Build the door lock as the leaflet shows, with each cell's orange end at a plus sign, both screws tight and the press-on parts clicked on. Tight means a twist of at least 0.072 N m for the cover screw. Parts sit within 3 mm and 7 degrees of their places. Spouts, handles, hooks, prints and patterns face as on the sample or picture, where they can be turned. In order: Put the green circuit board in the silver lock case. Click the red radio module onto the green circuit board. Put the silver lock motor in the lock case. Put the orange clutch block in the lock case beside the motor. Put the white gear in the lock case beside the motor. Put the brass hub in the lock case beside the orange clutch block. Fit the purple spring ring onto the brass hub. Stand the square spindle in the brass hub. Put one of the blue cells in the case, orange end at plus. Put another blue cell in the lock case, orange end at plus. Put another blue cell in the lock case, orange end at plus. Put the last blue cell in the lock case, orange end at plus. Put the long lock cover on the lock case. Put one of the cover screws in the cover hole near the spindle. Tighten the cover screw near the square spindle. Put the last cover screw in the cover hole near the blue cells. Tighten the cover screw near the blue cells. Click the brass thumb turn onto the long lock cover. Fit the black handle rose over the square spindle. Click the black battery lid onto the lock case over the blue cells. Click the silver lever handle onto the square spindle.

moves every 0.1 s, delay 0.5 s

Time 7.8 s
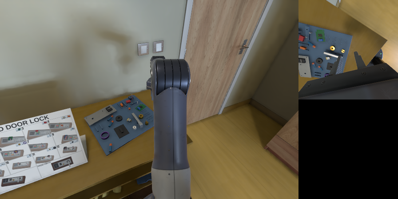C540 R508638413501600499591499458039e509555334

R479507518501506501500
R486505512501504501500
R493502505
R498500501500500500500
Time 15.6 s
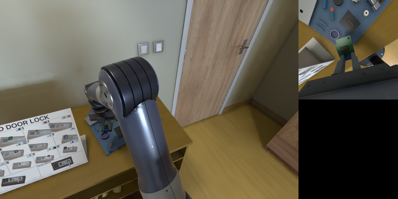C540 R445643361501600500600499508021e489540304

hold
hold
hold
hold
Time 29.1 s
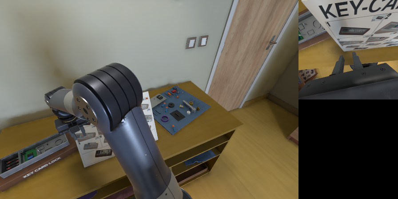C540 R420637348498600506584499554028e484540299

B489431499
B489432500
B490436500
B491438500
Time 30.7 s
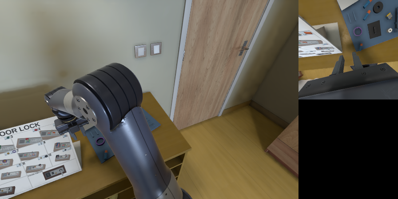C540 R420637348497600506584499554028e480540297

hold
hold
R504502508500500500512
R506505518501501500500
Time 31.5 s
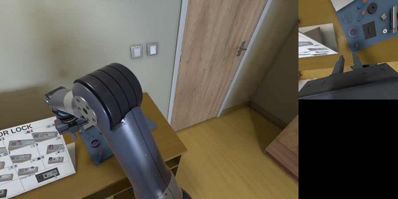C540 R420638349498600506584499554033e481541299

R515515550502503501500
R516515549503503502500
R516514550503503502500
R516514549503504501500
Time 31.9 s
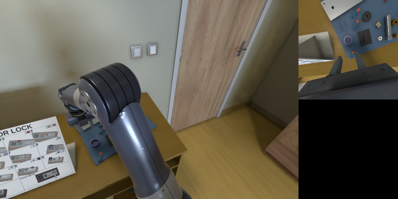C540 R425642365497600508585499552040e480544307

R516515550503504501500
R515514550503503502500
R515514549503503502500
R516514549503504501500
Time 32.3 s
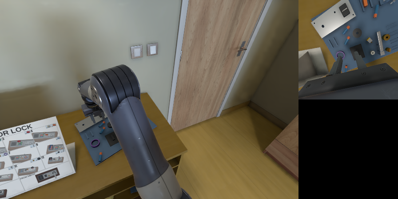C540 R432649387495599511588499548040e479552320

R515514549503503501500
R515515549503503502500
R515516549503503502500
R514518547503503502500
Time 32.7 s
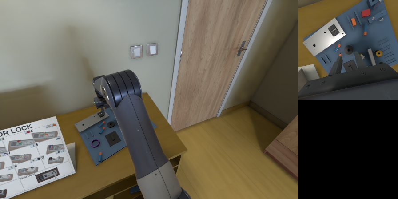C540 R439656409494599515590499543040e480563333

R512521539
R510523530502501501500
R505521516
R502516505501501500500
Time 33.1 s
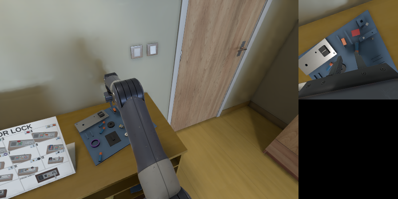C540 R446663431493598518592500539040e482579346

R500508500
hold
R500499499
hold
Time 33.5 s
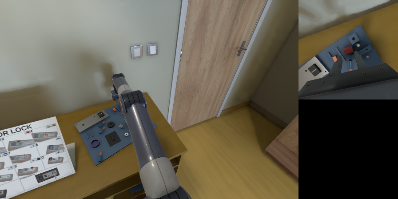C540 R451673444491598520593500537040e483597354

hold
hold
hold
R500499499
hold
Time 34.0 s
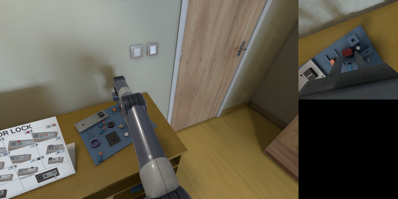C540 R451675445492597521593500536040e483598355

hold
R500499499
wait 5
R500502501
R499505502
R499507503500499500500
R499506503
R500507502
R500506502
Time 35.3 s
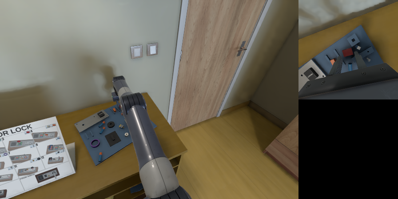C540 R450675445492597521593500536040e483599355

R500507501
R500506500
R500503499
hold
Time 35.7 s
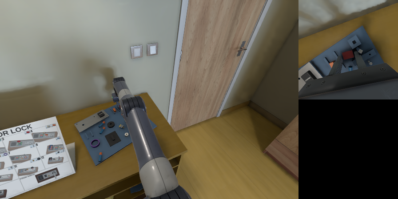C540 R450679446492597521593500537040e483603356

hold
hold
R501499499500500500460
hold
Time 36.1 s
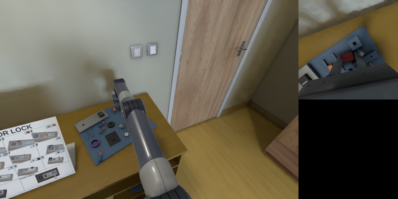C540 R449682447492597521593500537040e482607356

hold
hold
hold
hold
R501493500
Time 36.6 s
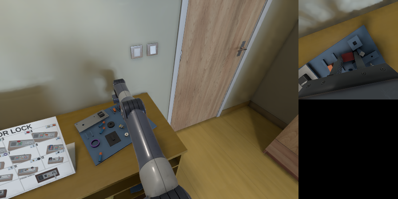C540 R449682447492597521593500537034e482607356

R500486499
R500475497
R498468493
R494467479500499500500
R491471464500498500500
R488475454500498500500
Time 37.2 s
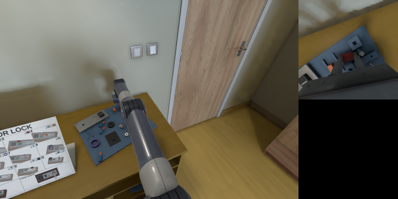C540 R450680447492597521593500537033e482605356

R486480450499498500500
R486484448499497500500
R486486447499497500500
R486486447499497500500
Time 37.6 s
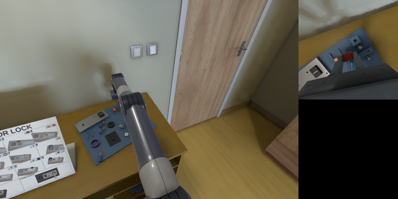C540 R447667440491597521592500538033e482586349

R486486449500497500500
R486486449500497500500
R486485448499497500500
R486485448499497500500
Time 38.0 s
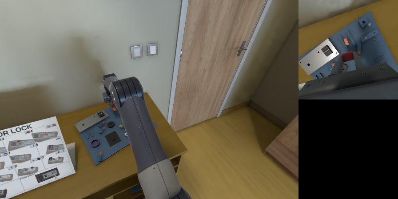C540 R441659419490597521591500542033e480565336

R486486448500497500500
R486486449500497500500
R486485449499497500500
R486485448499498500500
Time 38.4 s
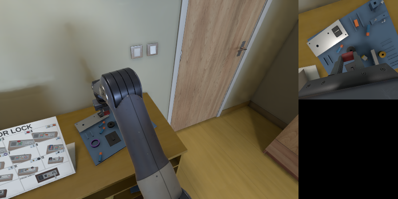C540 R434653397489597521589500546033e480553321

R486486449500498500500
R486486450500497500500
R486486451
R487487455499498500500
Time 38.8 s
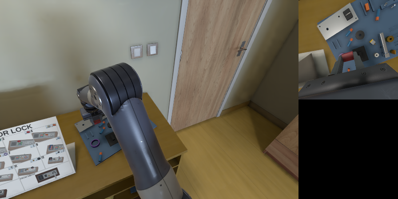C540 R427647375489597520587500550033e481544307

R490489462
R495494478
R498498493
hold
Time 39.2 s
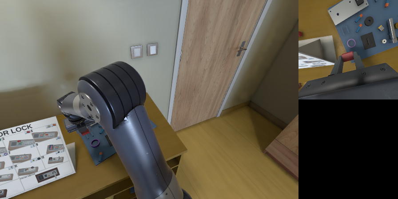C540 R420641352488597520585500553033e484538295

hold
R501499500
hold
B500502500
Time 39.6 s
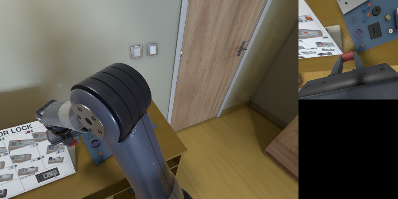C540 R415637339488597519584500554033e485537290

B501506500
B502514500
B504522500
B505530500
R500500500 B506536500
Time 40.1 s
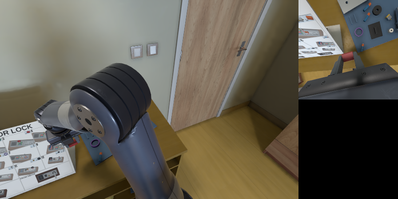C540 R415637339488597519584500554033e484537290

B507543500
B508549500
B509555500
B510559500
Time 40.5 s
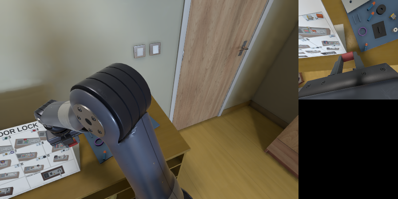C540 R415637339488597519584500554033e484537290

B510562500
B510565500
B511567500
B512570500
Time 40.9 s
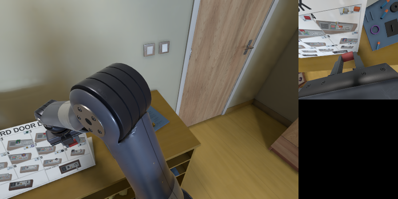C540 R415637339488597519584500554033e484537290

B512571500
B511570500
B511568500
B510565500
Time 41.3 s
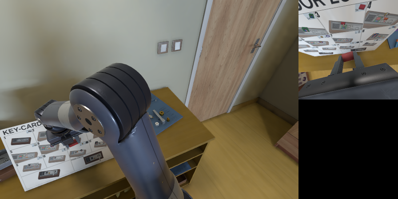C540 R415637339488597519584500554033e484537290

B510562500
B509558500
B509554500
B508548500
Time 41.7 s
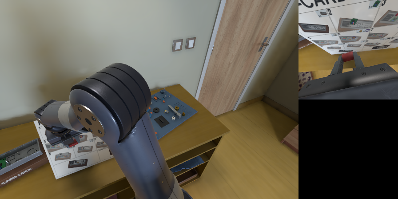C540 R415637339488597519584500554033e485537290

B507543500
B506536500
B505529500
B504522500
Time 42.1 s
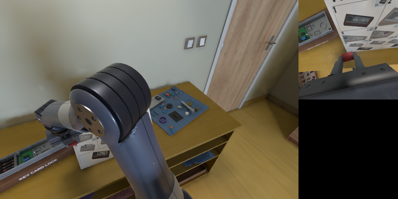C540 R416637339488597519584500554033e488537291

B502514500
B501506500
hold
hold
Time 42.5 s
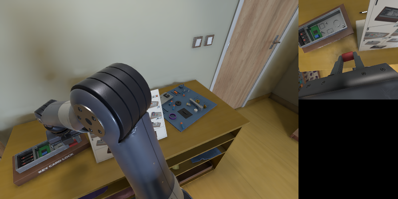C540 R416637339488597519584500554033e485537290

hold
hold
R494502502
R485505504
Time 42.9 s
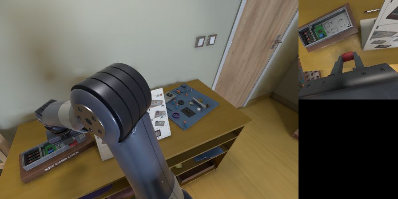C540 R416637339488597519584500554033e485537290

R474510507500499500500
R465513509500498500500
R458515511500497500500
R455516512500497501500
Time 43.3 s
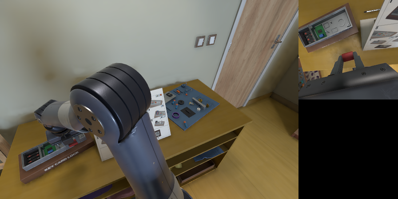C540 R414638340488597519584500554033e484537290

R455517512501497501500
R455518512501497501500
R455519512500497501500
R458521512500497501500
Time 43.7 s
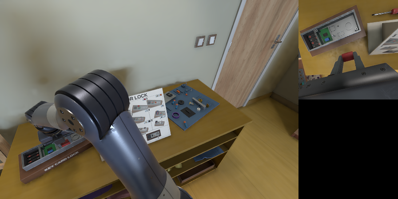C540 R399643344488598518583500556033e471545296

R466523510
R476523507501499501500
R488519503
R497514500
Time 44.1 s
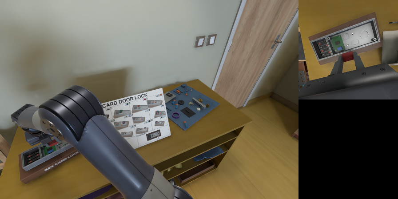C540 R379651349487597518580500559033e455559303

R501507500
hold
hold
hold
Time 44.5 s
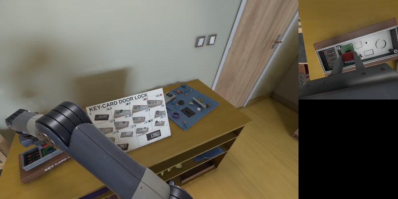C540 R368662352486597518579500561033e446571306

hold
hold
hold
R502499500
hold
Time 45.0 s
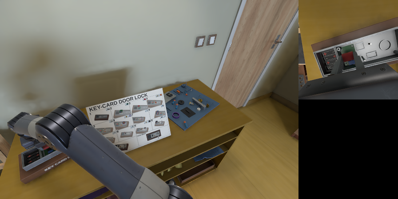C540 R368664353486597519579500561033e445572306

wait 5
R501501500
R501504500
R501506500
R502506500
R502505500
R501504500
R501505500
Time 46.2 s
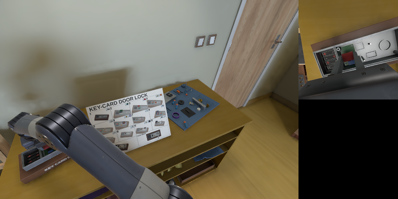C540 R368664353486597519579500561033e445572306

R501505500
hold
hold
hold
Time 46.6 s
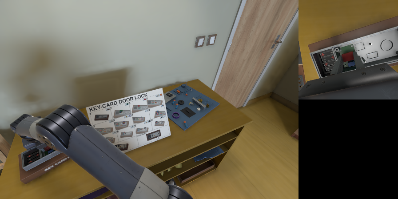C540 R368667353486597519579500561033e445574307

R501502500
R501504500
R500506500
R500509500
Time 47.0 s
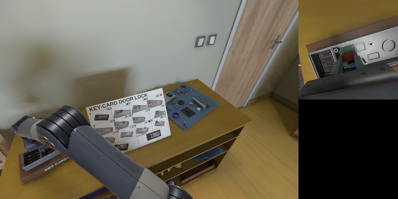C540 R368669353486597519579500561033e444574307

R500511500
R500512501
R500514501
R500516501
hold
R500517501
hold
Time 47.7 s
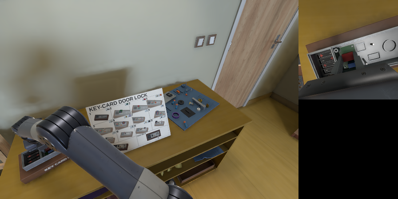C540 R368669353486597518579500561033e443575308

R500517501499500499500
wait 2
R500514501
R501511501
R501509500
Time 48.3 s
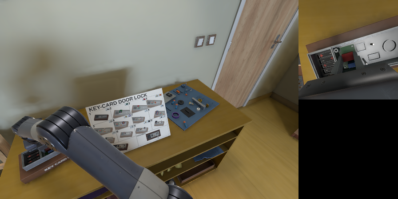C540 R367669353486597519579500561033e443575308

R501506500
R501503500
R501500500
R501498500
R502496499
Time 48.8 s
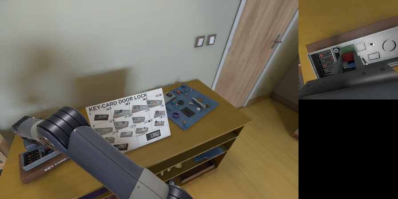C540 R367669353486597518579500561033e443575308

R502495499
hold
hold
R501499500
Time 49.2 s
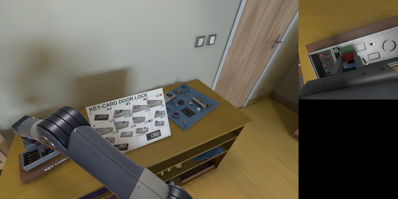C540 R368669353486597518579500561033e444575307

hold
hold
hold
hold
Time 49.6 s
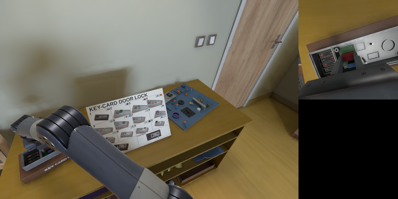C540 R368668353486597518579500561033e444574307

hold
R501502500
R501504500
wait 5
R502501499
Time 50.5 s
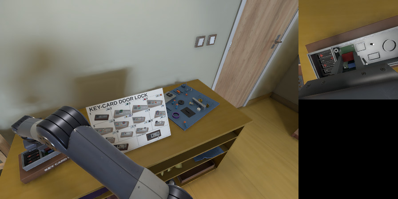C540 R368669353486597518579500561033e444575307

hold
hold
hold
R502501500500500500510
R502501500500500500507
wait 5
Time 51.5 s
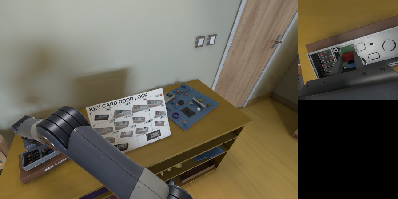C540 R368669353486597518579500561033e444575307

hold
R500498500
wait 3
R501493499
R502486499
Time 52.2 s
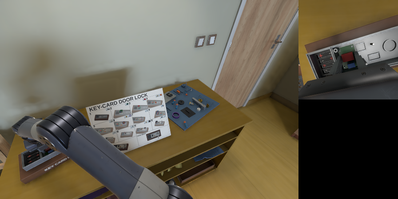C540 R368670353486597518579500561040e444575307

R503476499500499500500
R508468499
R522465496500499499500
R536467493499498499500
R546472492499497499500
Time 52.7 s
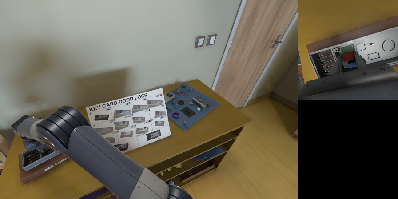C540 R368667353486597518579500561040e445574307

R550477491499497498500
R552480490499496498500
R550482490499496498500
R552482491498497498500
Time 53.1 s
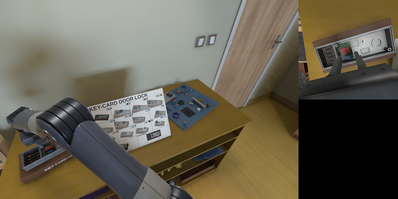C540 R377653351487598517578499563040e453561304

R550483491498497498500
R546485492499497498500
R537488493
R522493496
